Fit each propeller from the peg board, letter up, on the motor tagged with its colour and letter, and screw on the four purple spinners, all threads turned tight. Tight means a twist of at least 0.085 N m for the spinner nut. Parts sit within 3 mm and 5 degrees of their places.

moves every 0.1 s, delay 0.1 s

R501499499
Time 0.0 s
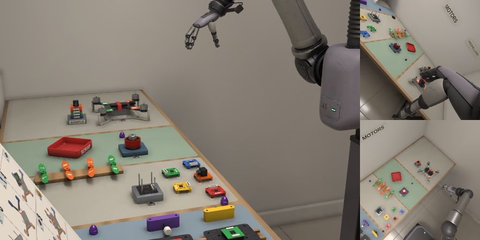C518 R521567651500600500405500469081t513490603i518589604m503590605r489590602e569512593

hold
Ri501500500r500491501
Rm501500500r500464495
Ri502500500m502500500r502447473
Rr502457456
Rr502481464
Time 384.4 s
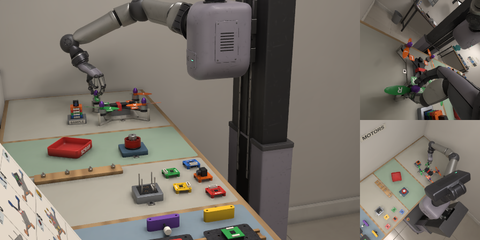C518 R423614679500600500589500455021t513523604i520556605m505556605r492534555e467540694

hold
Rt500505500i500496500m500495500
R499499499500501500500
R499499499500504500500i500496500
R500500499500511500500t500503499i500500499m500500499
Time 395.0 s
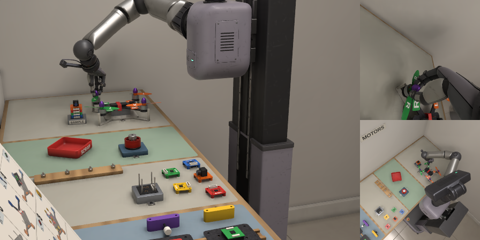C518 R423615678500600500528500596015t514525604i519554605m505553605r492537547e468534695

R501499501500453500500m500502500r500499503
R501500498500450500500m500501500e555567533
R500501496500452500500t499500500
R500500496500456500500
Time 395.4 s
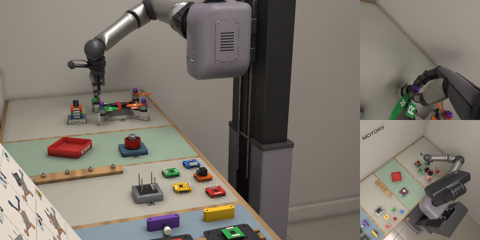C518 R423615679500600500485500599019t514523604i519555605m505555605r492536549e479543702

R500499499501458501500r500499502
R501499500501451501500r500499503
R502499501501439501500r500499502
R502498502501430501500e566524498
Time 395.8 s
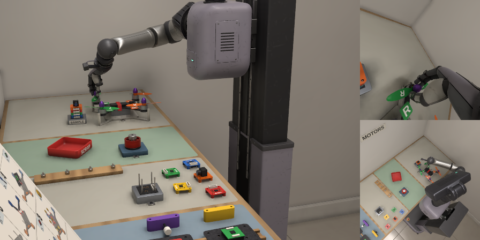C518 R423615678501600498440502580019t513524604i520555605m505556605r492535551e497564706

R501498503502427502500
R501497502502427502500e538498500
R499498502501429503500m501499500
R499497501500431502500e503486504
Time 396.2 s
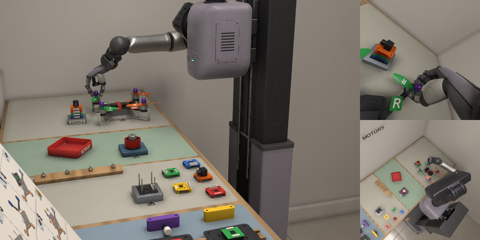C518 R424615678502600499401502516019t513524604i520555605m505556605r492534552e514569706

R498497501500432503500
R498497499500431502500
R498498498499428502500e461492502
R499498497499424501500i500500501
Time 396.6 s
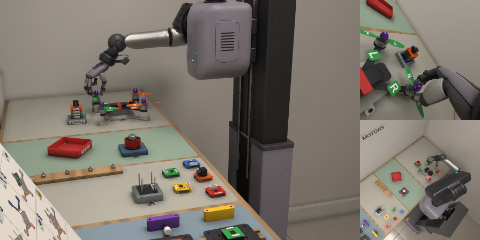C518 R423615679502600501416502445019t513524604i520555605m506556605r492534552e513564707

R499498498498420501500m499499500
R499497498498418501500
R499496499498418501500m499500500
R499496500499418501500i500500499m500501500r500500501
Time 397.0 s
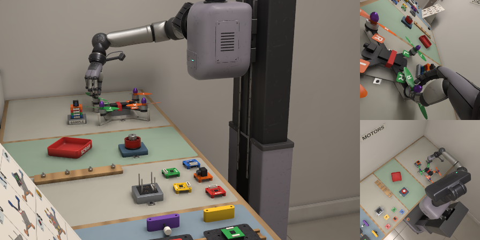C518 R423616679501600501485501401019t513524604i520555606m505555605r492534552e495558707

R499496500499418501500t499499500r500500502
R499497499499418500500r500500503
R499498497499433499500
R499498497499457499500
